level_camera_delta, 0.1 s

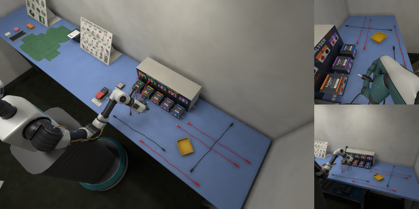R -108 1049 581, 31 79 53, 68 20 -71, 0, tips 17 36 105, 19 56 107, 7 45 63, -10 43 56, -22 42 51. Base. Camera 1207, -2 87 49, 100 3 0

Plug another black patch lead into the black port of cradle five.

R510531491502482515500t503516491i503484489m500500500r500500500l500500500 B500500500
